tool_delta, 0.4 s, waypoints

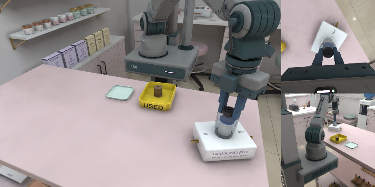R 214 317 397, 0 100 -1, 57 0 -82, 29. Base. Camera 445, -2 54 84, 100 4 0

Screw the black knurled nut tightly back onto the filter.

R500500500500500500511 B500500500
